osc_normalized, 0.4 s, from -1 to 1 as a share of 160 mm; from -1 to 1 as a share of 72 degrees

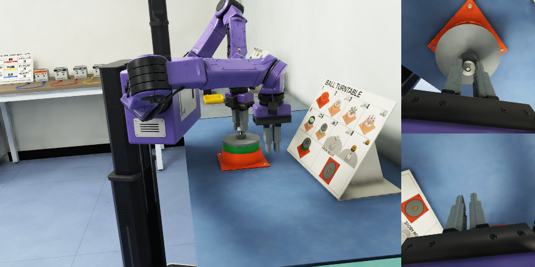R 443 -261 1012, 0 -1 -100, -95 -31 0, 12. L 310 14 989, 0 0 -100, 83 -56 0, 23. Base. Camera 533 -1302 1385, -26 92 -30, 97 25 -7

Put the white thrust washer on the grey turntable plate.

[0.000, 0.000, 0.000, 0.000, 0.000, 0.000, 0.74, 0.002, -0.002, -0.052, 0.000, 0.000, 0.000, 1.00, 0.000, 0.000, 0.000]
